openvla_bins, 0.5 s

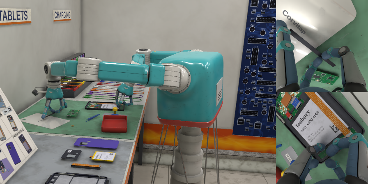R -101 71 1641, -41 88 24, 91 41 6, 5, tips 0 1 122, 19 0 91, 0 19 91, -19 0 91. L -397 99 1492, -4 97 25, -93 -12 35, 3, tips 0 9 112, 89 0 115, 0 -8 112, -89 0 113. Base. Camera 1303, 4 -97 -25

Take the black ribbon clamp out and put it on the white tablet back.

128 128 128 128 128 128 14 128 127 129 128 128 128 128 128 128 128 128 128 127 138 130 127 129 128 3 128 130 129 126 128 130 128 125 130 128 128 128 128 128 128
